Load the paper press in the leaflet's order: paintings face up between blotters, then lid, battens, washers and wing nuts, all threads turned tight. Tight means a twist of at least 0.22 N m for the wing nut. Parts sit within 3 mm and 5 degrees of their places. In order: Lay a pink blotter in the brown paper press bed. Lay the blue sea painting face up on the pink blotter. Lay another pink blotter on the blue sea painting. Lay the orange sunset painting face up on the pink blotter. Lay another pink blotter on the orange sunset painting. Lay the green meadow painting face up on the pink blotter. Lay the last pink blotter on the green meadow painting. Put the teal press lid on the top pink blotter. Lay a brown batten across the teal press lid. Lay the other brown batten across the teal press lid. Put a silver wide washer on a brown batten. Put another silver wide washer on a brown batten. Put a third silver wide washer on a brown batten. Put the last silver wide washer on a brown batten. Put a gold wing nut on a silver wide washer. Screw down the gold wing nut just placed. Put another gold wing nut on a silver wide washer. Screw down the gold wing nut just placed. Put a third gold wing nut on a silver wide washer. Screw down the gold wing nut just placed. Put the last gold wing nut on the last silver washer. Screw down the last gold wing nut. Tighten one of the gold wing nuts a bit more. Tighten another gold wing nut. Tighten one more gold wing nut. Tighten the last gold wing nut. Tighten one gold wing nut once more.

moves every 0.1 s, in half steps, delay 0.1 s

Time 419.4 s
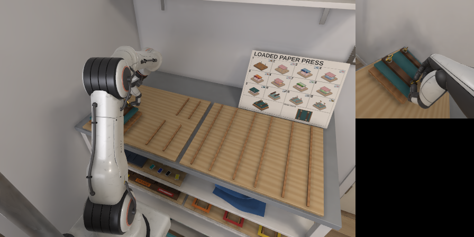C541 R430665471497600501403497523004t524547655i525583657m509562605r486557594l470555585e454568371

Rt500499500i500498499
Rt501502498i501495497m500500499r500500498l500500499
Rt501506497i502492496m500499495r500500496l501500496
Rt501508496i502490495r500500496
Ri501491496m500500495r500500496l501501496
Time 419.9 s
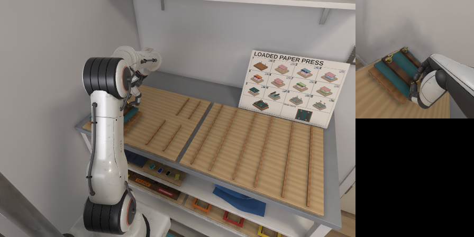C541 R429665471497600501403497523001t525549654i526580656m509561602r486557591l470555582e454568371

Rt501508497i501491496m500500495r500500496l501501496
Rm500500496r500500496
Rm500500496r500501496l500501497
Rm500500496r500501496l500501497
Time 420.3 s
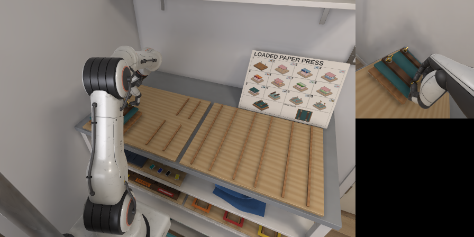C541 R429665471497600501403497523000t524549654i526580657m509561596r486557586l471556578e454568371

R503498497500508500500m500500496r499501496l500501497
R503498497500522500500m500501496r499501496l500501497
R503498497502538499500
R503498497502550499500m500502498r500502498l500501498
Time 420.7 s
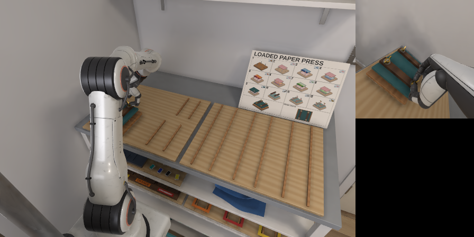C541 R429665471497600501406497534001t523549654i526580657m509562591r486558581l469558573e454566369

R503498497503556500500
R506498498503562500500
R506498498502562499500t503509496r499502499l500501500
R506498498502564499500
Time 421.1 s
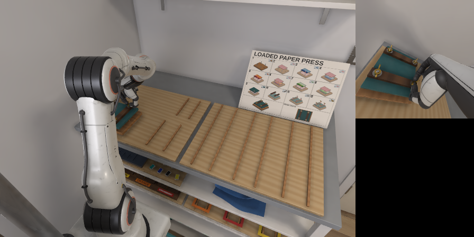C541 R430665471498600502429497570002t522549654i526580657m509564589r486560580l469559572e451561357

R505498496502558499500
R505500496502550499500
R506500498502544499500
R506500498502538499500t506510496
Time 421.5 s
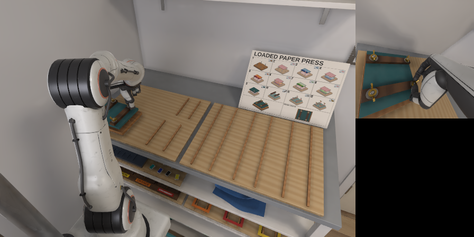C541 R430665471499600502462497592002t520549654i526581657m509564589r485561579l469560572e448557348

R505500496502536499500
R505500496502534499500
R505500496500532497500
R505500496500532497500
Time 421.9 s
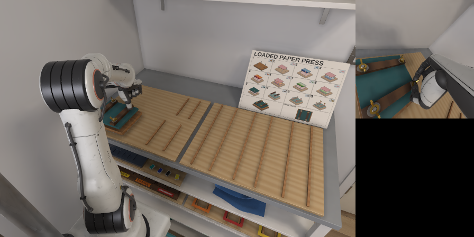C541 R430665471500600503486497599002t519549654i526581657m509564589r485561579l469560572e447556344

R506500495500532500500t509510496
R506500495500534500500
R506500495499536498500
R506500495500530497500t511511496
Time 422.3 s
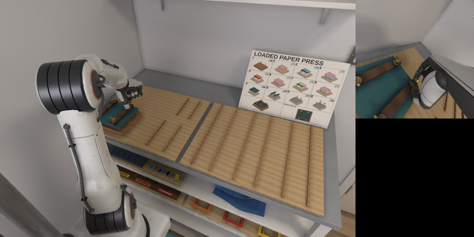C541 R430665471500600503509497600002t518549654i526581657m509564589r485561579l469560572e446556343

R506500495500522497500
R506500495499518498500
R506500495499516498500
R506498495499516498500
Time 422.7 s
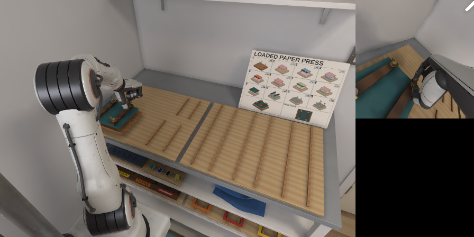C541 R430665471501600503522496597002t518548654i527581657m509564589r485561579l469560572e444556344

R506498495499516498500
R506500495499518498500
R500498497500500500500
hold
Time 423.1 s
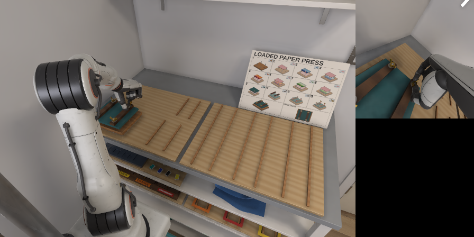C541 R430665471502600503529496596002t518548654i527581657m509564589r485561579l469560572e444556344

hold
hold
hold
R505498496500486500500t509509496i501492497
R506498495500470500500t504504499i500497499
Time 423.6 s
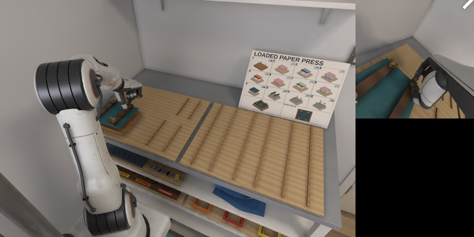C541 R430665471501600504526496597002t518549654i526581657m509564589r485561579l469560572e444556344

R505498496499468498500t499500500i500501500
R505498496499472498500t498498500
R503498497500474500500t499497500i500502500
R502498499501476502500t500497500i500502500
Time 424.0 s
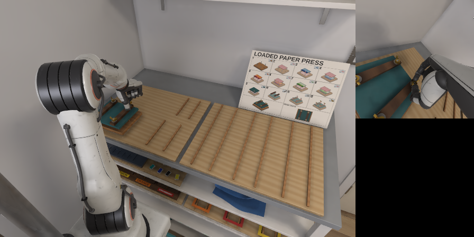C541 R430665471501600503503497600003t519548654i526582657m509564589r485561579l469560572e446556343

R502488499501484502500t500495500i499505500m500500501r500500501l500500501
R500470497501492502500t503494500i499510499m500499507r500499502l500500504
R493462495500486500500t504497500i499507499m500499508r500497508l501497507
R484472490500474500500t504499500m500500509r500498506l502496508
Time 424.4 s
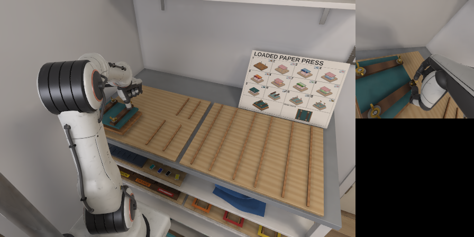C541 R430662471500600504490496599012t519543654i525588657m509563592r485560581l468560574e447556342

R475484487498464501500i499500500m500500508r501496506
R473488484498460501500t502500500m500499507r501498505l501500502
R470488484500456503500r500499504l500500503
R466490485500450503500
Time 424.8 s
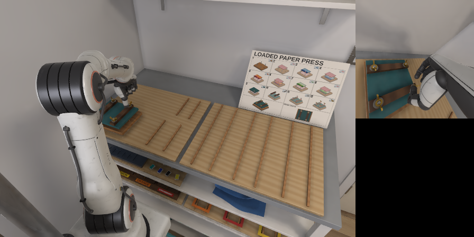C541 R425658468500600503465497594014t523541654i524592656m509562603r486556589l470556581e447555341

R461492483500446503500r500501502
R460492482498442501500r500501502l501500501
R460494479498440501500
R459494480498440501500
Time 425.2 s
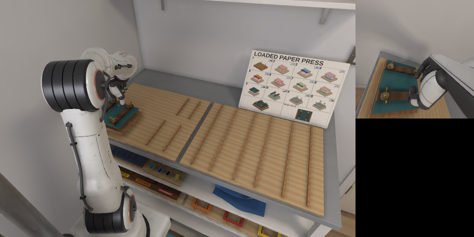C541 R417656465499600503431497573014t524541654i524592656m509561605r486557593l469556584e447556345

R459494480497442503500
R459494480497442503500
R460496479497442503500
R460496479497440503500
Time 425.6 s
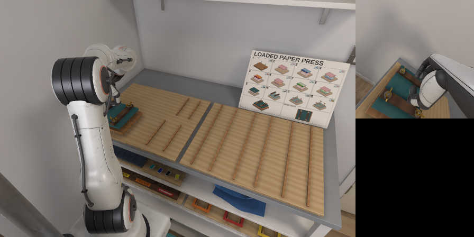C541 R407655461498600503406497535014t524541654i524592656m509561605r486557593l470556584e447559354

R459496480496440501500
R459498480497442500500
R460502482497444500500
R466512482497452500500
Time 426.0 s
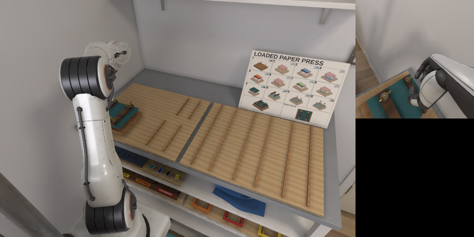C541 R398654457497600501401497490014t524541654i524592656m509561605r486557593l470556584e444564365

R474524485497462500500
R486536491497478500500
R498540494
R503534497
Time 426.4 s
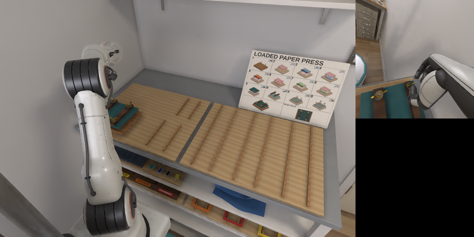C541 R392659454497600500407497462014t524541654i524592656m509561605r486557593l470556584e440569373

R503524497t500503500i500497500
R500512497t500505500i500495500
Ri501495500
Rt500503500i501495500
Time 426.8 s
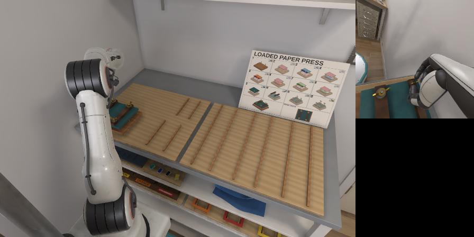C541 R392665454497600499407497463010t524544654i525589657m509561605r486557593l470556584e440571375

R503498497t500502500i501495500
Rt500502500i500495500
Rt500503500i500495500
Rt500504500i500499500
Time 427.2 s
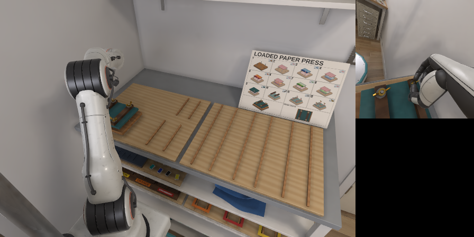C541 R392665454497600499407497463003t524547655i526583657m509561605r486557593l470556584e440571375

Rt500500499i500498499
Rt501503498i501495497m499500498r500500498l500500498
Rt501506497i501492496m500499495r500500496l500500496
Rt502508497i502491496r500500496l501501496
Rt501509497m500500495r500500496l501501496
Rm500500495r500500496l501501497
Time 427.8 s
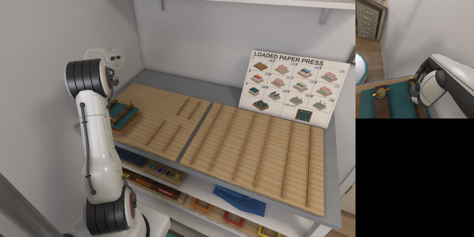C541 R392665454497600499407497463000t524549654i526580656m509561601r486557590l470556581e440571375

Ri501491496m500500496r500501496l500501497
Rm500500496r500501496l500501497
Rm500500496r499501496l500501497
R502498499500504500500
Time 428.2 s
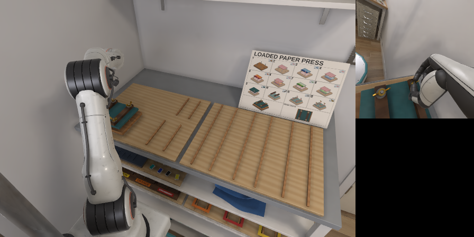C541 R392665454497600499407497463000t524550655i526580657m509561595r486558585l470558577e440570375

R502498499500516500500t502508496m500501497r499501497l500501497
R502498499500530500500
R502498499501544502500m500502498r500502498
R503498500501552502500
